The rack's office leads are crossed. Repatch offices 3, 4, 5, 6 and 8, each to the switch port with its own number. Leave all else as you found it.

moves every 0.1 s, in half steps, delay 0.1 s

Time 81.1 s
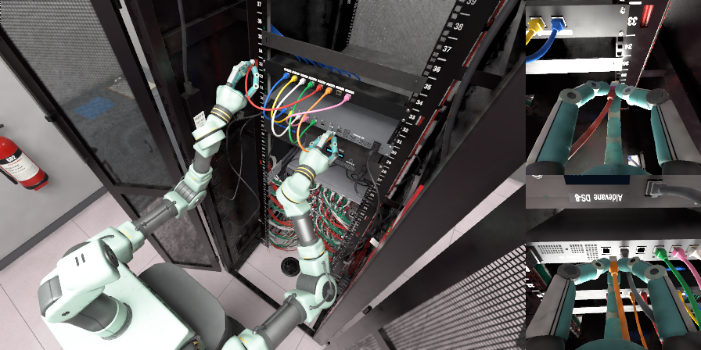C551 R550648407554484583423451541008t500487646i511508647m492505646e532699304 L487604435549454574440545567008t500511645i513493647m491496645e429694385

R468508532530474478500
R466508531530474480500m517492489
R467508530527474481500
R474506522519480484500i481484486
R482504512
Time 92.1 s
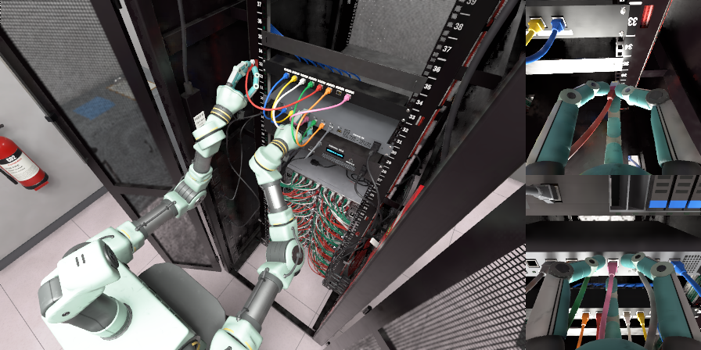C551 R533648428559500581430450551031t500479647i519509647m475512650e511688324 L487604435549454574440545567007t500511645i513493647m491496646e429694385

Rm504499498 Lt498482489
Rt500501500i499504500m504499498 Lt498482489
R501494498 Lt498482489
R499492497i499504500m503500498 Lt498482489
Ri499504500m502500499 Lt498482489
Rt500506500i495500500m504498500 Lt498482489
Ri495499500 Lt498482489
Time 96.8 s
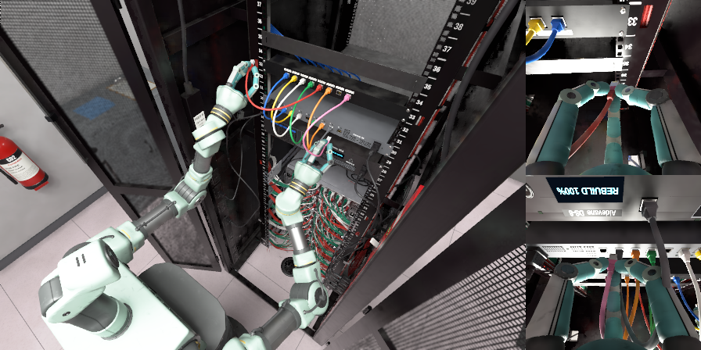C551 R549655405553452570417455533007t500484646i507506646m493505646e528711301 L487604435549454574440545567007t500511645i513493647m491496646e429694385

R520472497502524501500 Lt498482490i471516478
R505480509500532500500 Lt498482490
R495486513500538500500e444486564 Lt498482489
R490492513500536500500e448482559 Lt498482489
R491494507e462488541 Lt498482489
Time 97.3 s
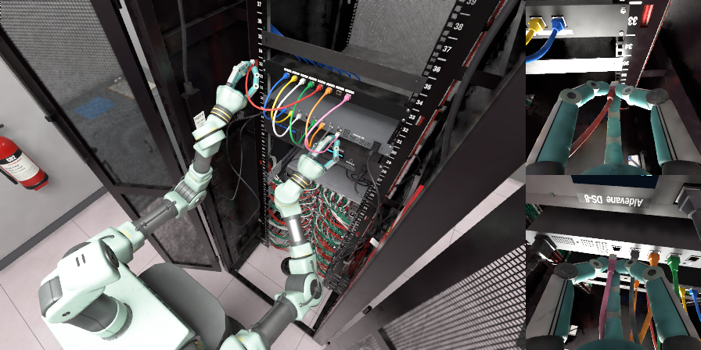C551 R552651406565452559424455547007t500484646i507506646m493505646e525709306 L487604435549454574440545567008t500511645i513493647m491496645e429694385

Re480492522 Lt498482489
Rt500519490i479486484m521487484 Lt498482489
Rt500515492i483488488m517489488 Lt498482489
Lt498482489
Lt498482489
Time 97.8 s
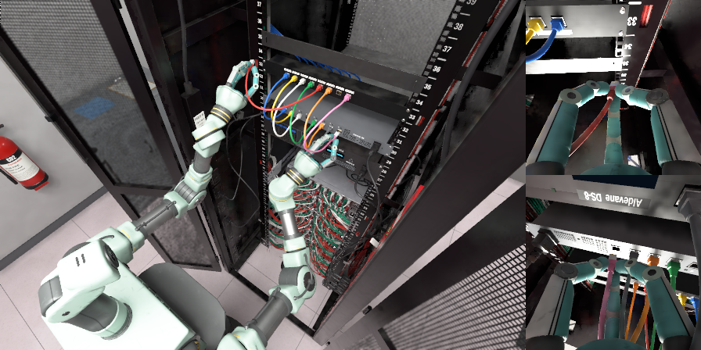C551 R552650406569452553428455553007t500484646i507506646m493505646e521708311 L487604435549454574440545567007t500511645i513493647m491496645e429694385

Lt498482489
Lt498482489i471516477
R499498497 Lt498482489
Lt498482489
Lt498482489
Lt498482489
Lt498482489
Lt498482489
Lt498482489
R501496498498502499500 Lt498482489
R504496501493508495500 Lt498482489
R508496507488512493500 Lt498482489
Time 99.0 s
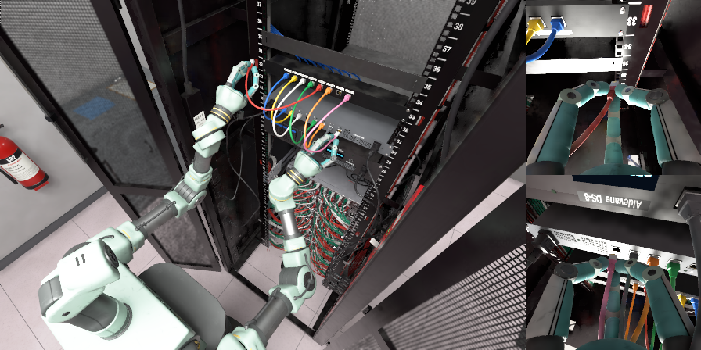C551 R552650407569452553428456553007t500484646i507506646m493505646e521708311 L487604435549454574440545567007t500511645i513493647m491496645e429694385

R507496509488512493500 Lt498482489
R507496509 Lt498482489
R504496506 Lt498482489
R501498503 Lt498482489
R497502503 Lt498482489
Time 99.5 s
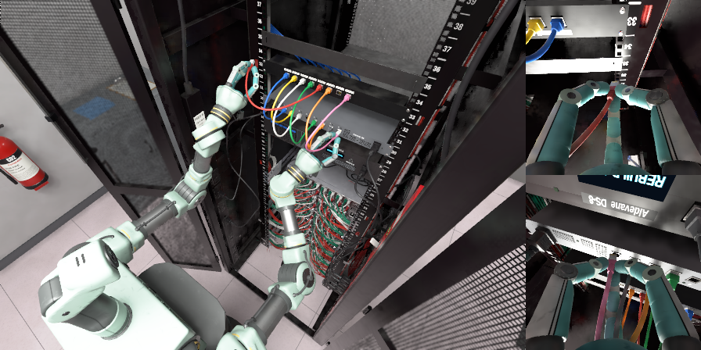C551 R554650409571453552430461560007t500484646i507506646m493505646e520705313 L487604435549454574440545567007t500511645i513493647m491496645e429694385

R495504502 Lt498482489
R493506501 Lt498482489
R495506502499498502500 Lt498482489
R497500501492494510500 Lt498482489
R501494498484486517500t500517491i482488487m519489486 Lt498482489
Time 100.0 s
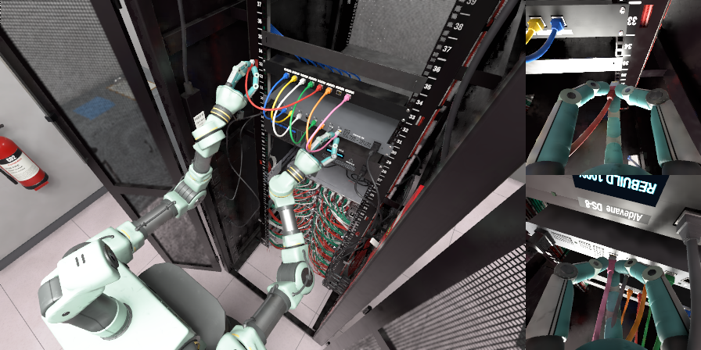C551 R553651409571453552430461560007t500484646i507506646m493505646e519705313 L487604435549454574440545567007t500511645i513493647m491496645e429694385

R503490497481484520500t500519490i480486485m521488484 Lt498482489
R505488498482482519500t500521489i478485483m523486482 Lt498482489
R505488498483484517500t500522488i477484481m524486481 Lt498482489
R505486498483486517500 Lt498482489
R508486497483486517500 Lt498482489
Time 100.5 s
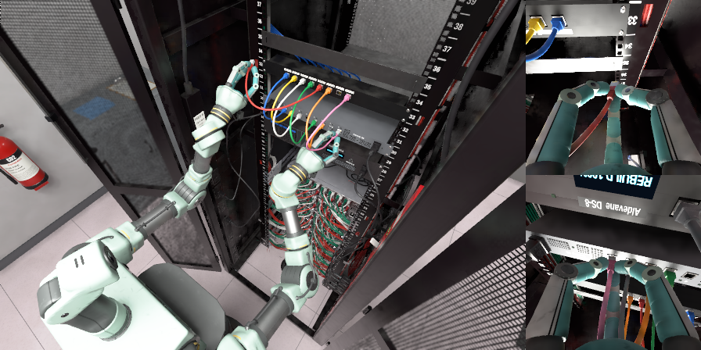C551 R554650409570468564429460557006t500484646i507506645m493504646e522704312 L487604435549454574440545567007t500511645i513493647m491496645e429694385

R508486497483486515500 Lt498482489
R508486497481486514500 Lt498482489
R510486497482486512500 Lt498482489
R507488499487490510500 Lt498482489
Lt498482489
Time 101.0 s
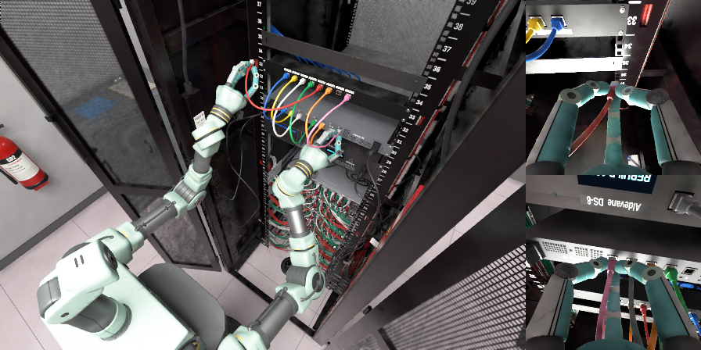C551 R555649409566482573428460556006t500484646i507506645m493504646e526700310 L487604435549454574440545567007t500511645i513493647m491496645e429694385

Lt498482489
Lt498482489
Lt498482489
Lt498482489
R504496500t500525485i474483477m527484476 Lt498482489
R509498504499498502500t500527483i471481473m530482473 Lt498482489
R516500509500498504500t500528482m530482472 Lt498482489
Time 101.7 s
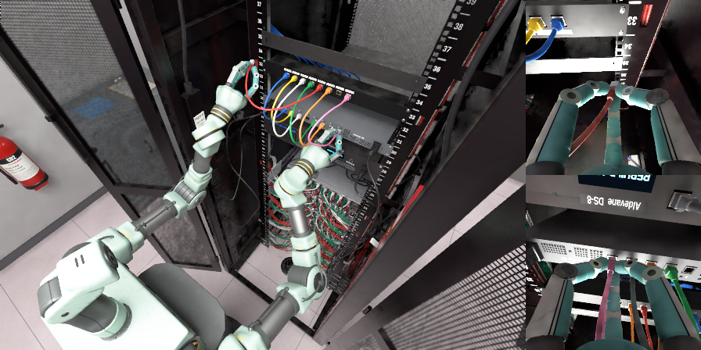C551 R555649409565485574427459555006t500484646i507506645m493504645e527699310 L487604435549454574440545567007t500511645i513493647m491496645e429694385

R521502513501498507500 Lt498482489i470515477
R525504519501500509500i471480473m530482472e502478505 Lt498482489
R528506522501500509500e502478505 Lt498482489
R533508524498498510500 Lt498482490m521513485
R532506522493494512500 Lt498482490
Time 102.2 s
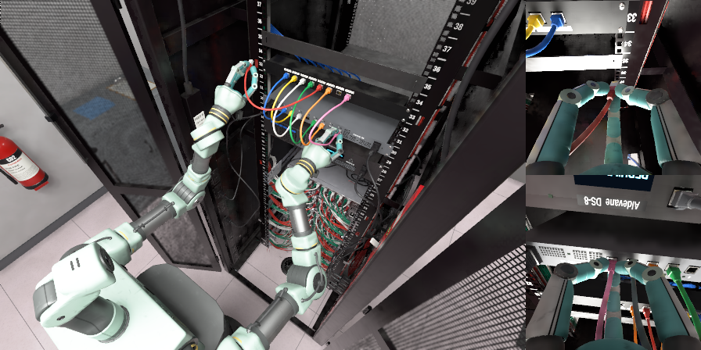C551 R556648411565486575428456554006t500485646i506507645m493505645e527697310 L486603434549454574441545567007t500511645i513493647m491496645e429694385

R529502518486490514500 Lt498482489
R522500511487492512500 Lt498482489i471516477
R512498503 Lt498482489
R502496494 Lt498482489
R494494487 Lt498482489
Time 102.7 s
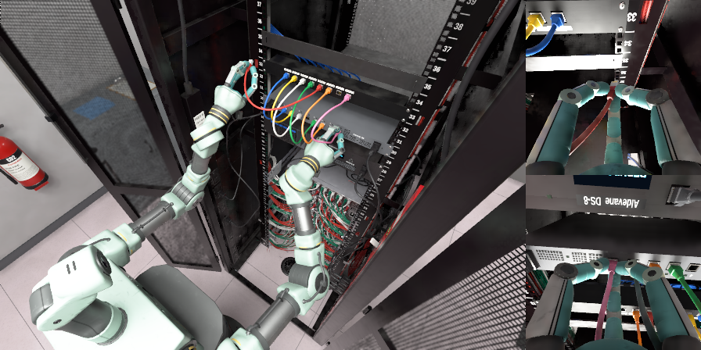C551 R557648411562494578428455553005t500485645i506507645m494505645e529694310 L486603434549454574440545567007t500511645i513493647m491496646e429694385

R493494486 Lt498482489m522512485
Lt498482489
Lt498482489
R494492489499498502500 Lt498482489
Lt498482489
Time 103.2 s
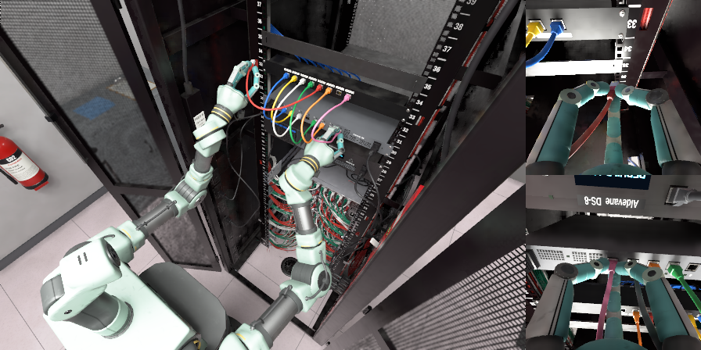C551 R556648411562495578429455554005t500485645i505508645m494505645e529694310 L487604436549455574440545567007t500511645i513493647m491496646e429694385

Lt498482489
R496494490 Lt498482489
R500498496500500500500 Lt498482489
R504500501t500526484i472480473m529482473 Lt498482489
R505502504t500520489i480484482m521486482 Lt498482489
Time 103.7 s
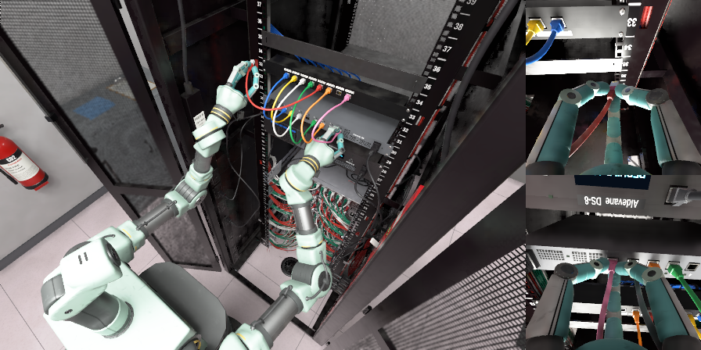C551 R556648410562495579428455553005t500485645i505508645m494505645e529694309 L487604436549455574440545567007t500511645i513493647m491496646e429694385

Rt500507497i496494495m505496495 Lt498482489
Rt500497501i509501501m492503501 Lt498482489
R504500501499500502500t500496501i511502502m490504502 Lt498482489
Ri512502503m490504502 Lt498482490
R500498500502500501500t500495501i512502502m490505502 Lt498482490
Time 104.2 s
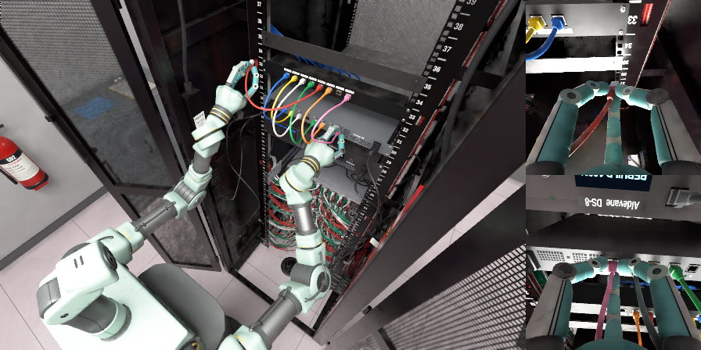C551 R557648411562494578428455553017t500482646i513509646m487508646e529694309 L487604435549454574440545567007t500511645i513493647m491496646e429694385

R494498489510498497500t500497500i505501500m495503500 Lt498482489
R486500477522496494500i504502501m499501500 Lt498482489
R479500468530494489500i501501500 Lt498482489
R474500464535492484500i499500500 Lt498482489
R472502467533494483500m501499500 Lt498482489
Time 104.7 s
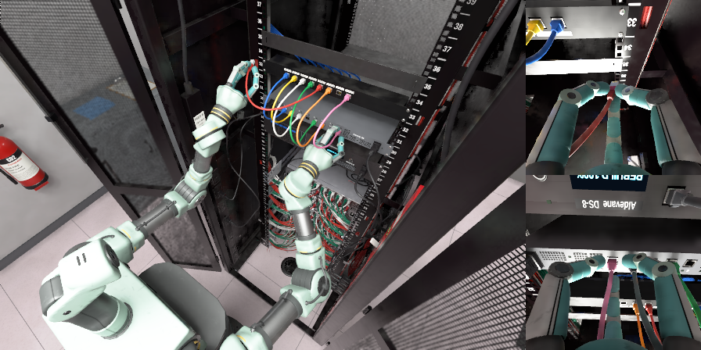C551 R555649409560483578426452547028t500479647i520511647m481511647e529699307 L487604436549455574440545567007t500511645i513493647m491496646e429694385

R470506477529496481500 Lt498482489
R470512488526498483500 Lt498482489
R474518494525500482500 Lt498482489
R481532494525500482500 Lt498482489
R487548490525500482500e476556484 Lt498482489
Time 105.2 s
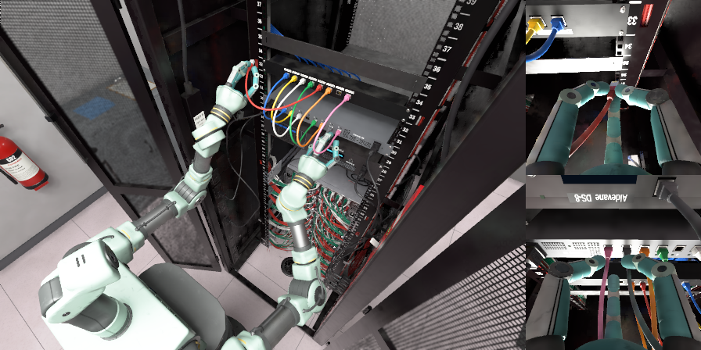C551 R550650405555462574419454537026t500479647i519510647m482511647e527710303 L487604435549454574440545567007t500511645i513493647m491496646e429694385

R491558485525500482500m500499499 Lt498482489
R493560484522498483500 Lt498482489
R494544487 Lt498482489
Lt498482489
R495506496503500497500m500501501 Lt498482490
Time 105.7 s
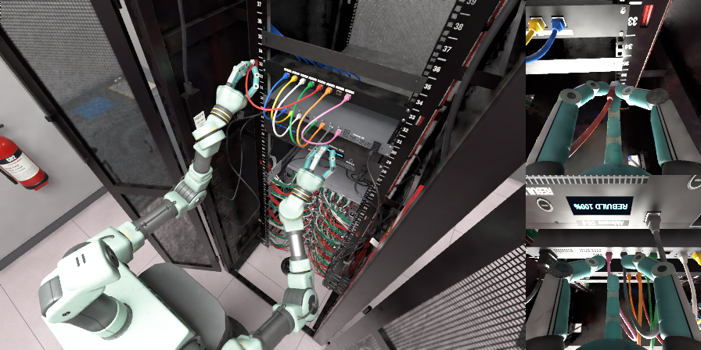C551 R549661403550447568415458530026t500479647i519510647m482510646e523721299 L487604435549454574440545567007t500511645i513493647m491496646e429694385

Lt498482490
Lt498482489
Lt498482489
R494496500 Lt498482489
R472496521503502497500 Lt498482489
R447496546504506495500 Lt498482489
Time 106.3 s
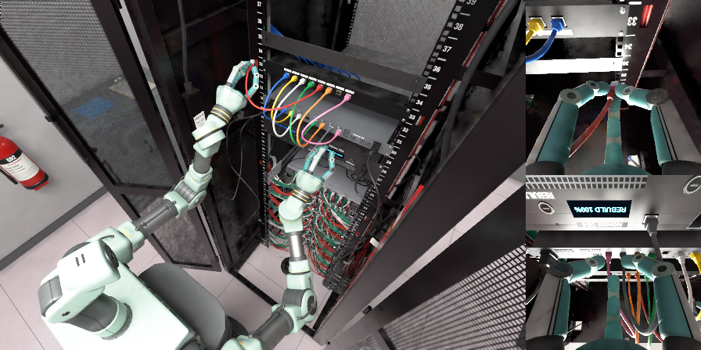C551 R549661403550446567414458530026t500479647i519510647m482511647e522722299 L487604435549454574440545567007t500511645i513493647m491496646e429694385

R429494564506506496500 Lt498482489
R427490563503506497500 Lt498482489
R446476547500504500500 Lt498482489
R471456525497502503500 Lt498482489
R491438507493502508500 Lt498482489
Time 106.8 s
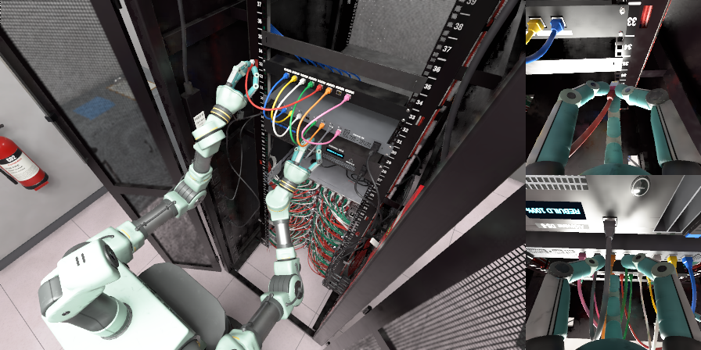C551 R538661414551443564414459532026t500479647i518510647m482511647e512720310 L487604436549455574440545567007t500511645i513493647m491496646e429694385

R499430502487500512500e503456525 Lt498482490
R496438509478500517500e501450529 Lt498482490
R489454522470498522500m499500500 Lt498482489
R491472529469496524500 Lt498482489
R498484532469494524500 Lt498482489
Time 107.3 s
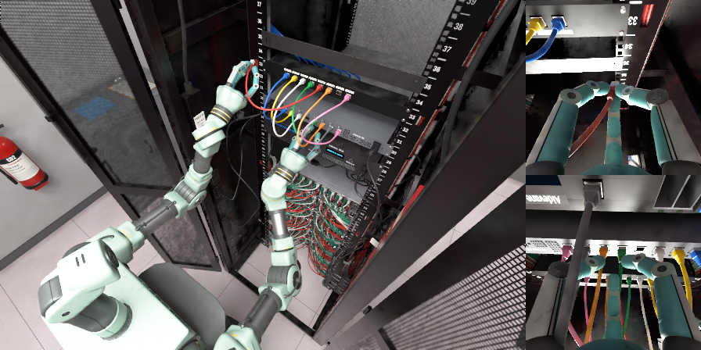C551 R537650416556454569418455537025t500479647i518510647m484509646e511713315 L487604435549454574440545567008t500511645i513493647m491496646e429694385

R509492532469494524500m497504502 Lt498482489
R515494532466494525500m497506502 Lt498482489
R513496527461496527500m498506501 Lt498482489
R510492517460498529500 Lt498482489
R503486508467498523500m499502501 Lt498482489
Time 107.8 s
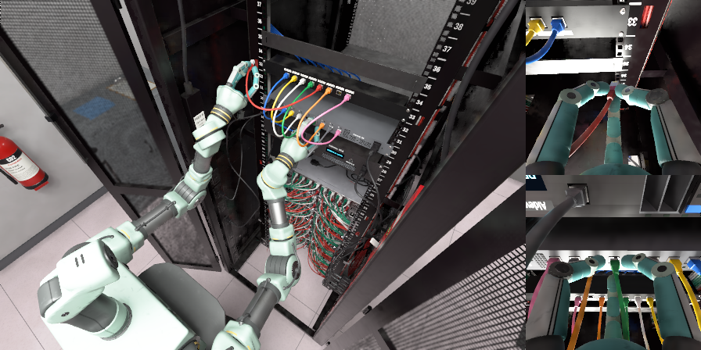C551 R538650423559480578425451544027t500479647i518510647m481511647e510703320 L487604436549455574440545567007t500511645i513493647m491496646e429694385

R499482502475500518500m500499500 Lt498482489
Rm501498500 Lt498482489
Lt498482490
R499494497497500503500 Lt498482490
Lt498482489
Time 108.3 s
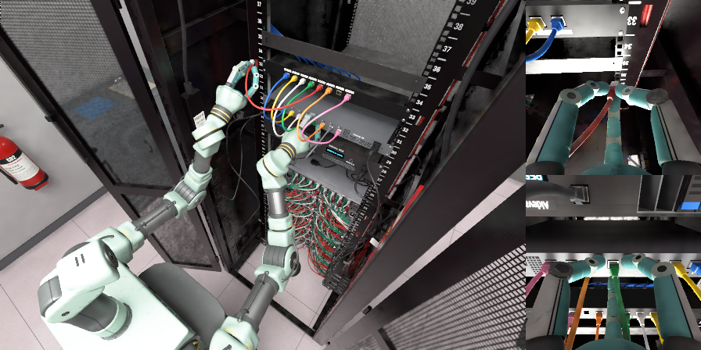C551 R539648424560498580430450551027t500479647i518510646m481511647e508696324 L487604435549454574440545567007t500511645i513493647m491496646e429694385

Lt498482489
Lt498482489
R497494497 Lt498482489
R495492496 Lt498482489
R493490497 Lt498482489
Lt498482489
Lt498482489
Lt498482489
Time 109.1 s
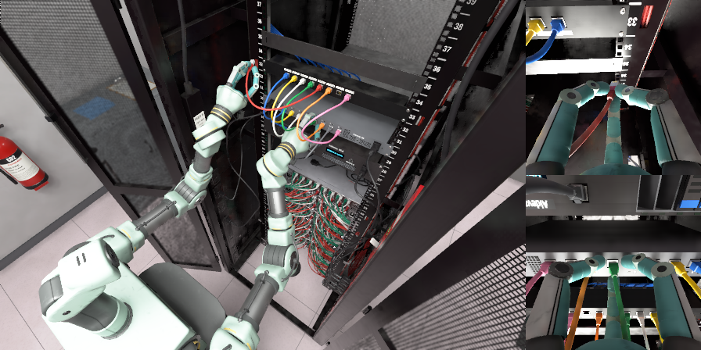C551 R539648424559498580430450551027t500479647i518510646m481511647e508696324 L487604436549455574440545567007t500511645i513493647m491496646e429694385

Rt500505500i496498500m505497500 Lt498482489
Lt498482489
Rt500505500i496498500m505497500 Lt498482489
Rt500505500i496498500m505497499 Lt498482489
Rt500501500i496498500m505497500 Lt498482490
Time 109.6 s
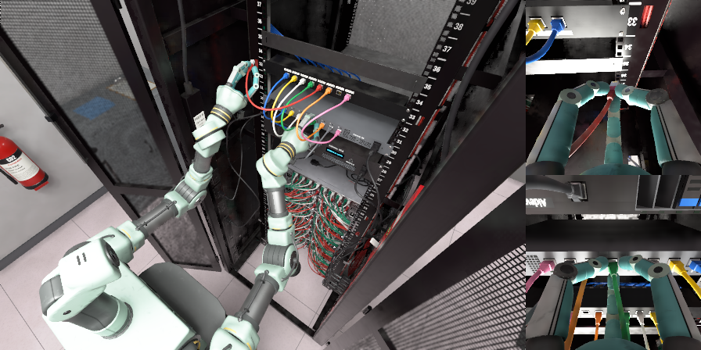C551 R539648424559498580430450551017t500483647i515508647m486508647e508696324 L487604435549454574440545567007t500511645i513493647m491496646e429694385

Rt500499500i496498500m505497500 Lt498482490
Ri499500500m504497500 Lt498482489
Rt500508497i492495496m507496496 Lt498482489
Rt500519491i479488486m520489485 Lt498482489
Rt500528483i469482474m530483473 Lt498482489
R494494493t500528482i468481471m531482471 Lt498482489
R489494489m530482473 Lt498482489
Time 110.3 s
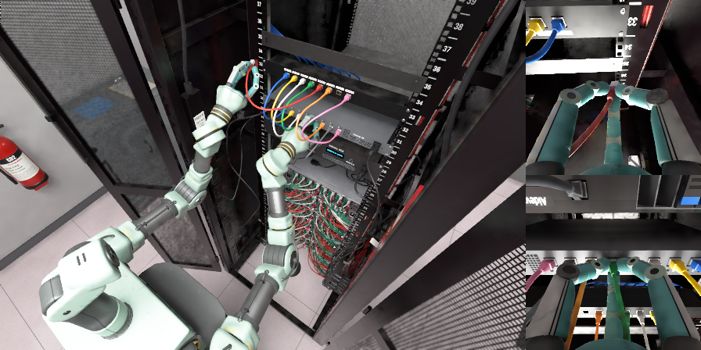C551 R539647424560498580430450551008t500487646i511507646m492505646e508695325 L487604435549455574440545567007t500511645i513493647m491496646e429694385

R484492485t500526483i469480472m529482473 Lt498482489
R480490481 Lt498482489
R477490476 Lt498482489
R473488472 Lt498482489
R471492465501500498500 Lt498482489
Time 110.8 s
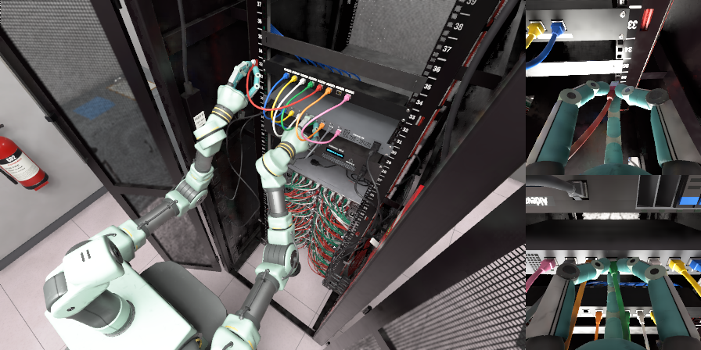C551 R538647424560499580430450551008t500487646i510508646m492505645e507696325 L488604436549455574440545567007t500511645i513493647m491496646e429694385

R467498459509500493500 Lt498482489
R477508467513500490500 Lt498482489
Rt500521488i475482479m524486480 Lt498482490
R501510496m524486481 Lt498482490
Rt500523486i472480476m527484477 Lt498482489
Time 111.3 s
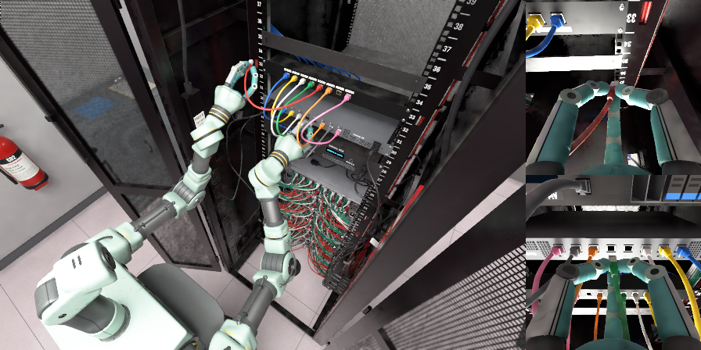C551 R533647418559491580428450548008t500487646i510508646m492505645e507702322 L486603435549454574440545567007t500511645i513493647m491496646e429694385

Rt500526483i469479472m529483473 Lt498482489
Rm529483474 Lt498482489
Lt498482489
Lt498482489
Lt498482489
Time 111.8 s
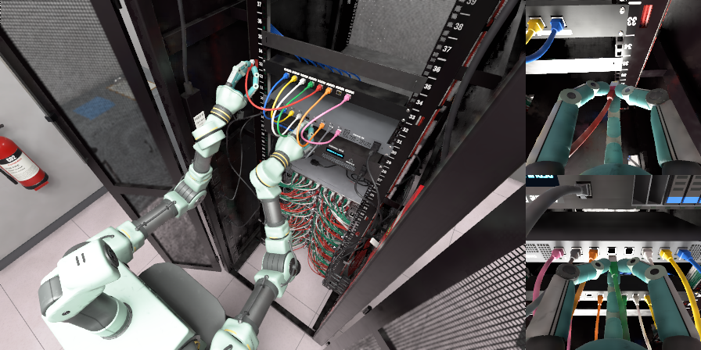C551 R534648418559491580428450548007t500487645i510508646m492505645e508703322 L487604435549454574440545567007t500511645i513493647m491496646e429694385

Lt498482489
Rt500525485i471479474m528484476 Lt498482489
R498498499505496498500t500523486i473480476m526485478 Lt498482489
R496500500511490494500t500522487i474480478m525486480 Lt498482489
R494502504520484489500i475481479m524486481 Lt498482489
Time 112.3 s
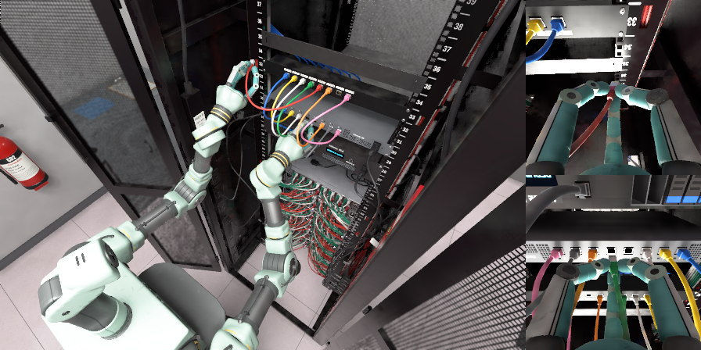C551 R533648418558490581427450547007t500487645i510508646m492505645e508703322 L487604436549454574440545567007t500511645i513493647m491496646e429694385

R494504509528480485500t500521488 Lt498482489
R494506510530476484500i476481480m524487482 Lt498482489
R493508512533474483500t500520488m523487482e533526466 Lt498482490
R493506512533474481500 Lt498482490
R490508513532474480500 Lt498482489
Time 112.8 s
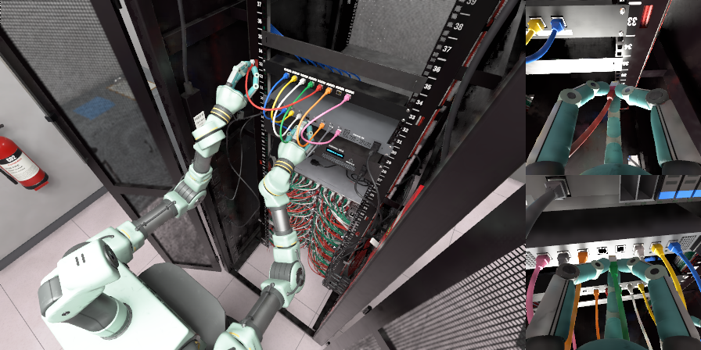C551 R532649421545469584417451526008t500487646i510508646m492505645e513708316 L487604435549454574440545567007t500511645i513493647m491496646e429694385

R491506511528476483500 Lt498482489
R489504511525478486500m522488483 Lt498482489
R491504505517484490500 Lt498482489
R493502501i476485482m523486482 Lt498482489
Lt498482489
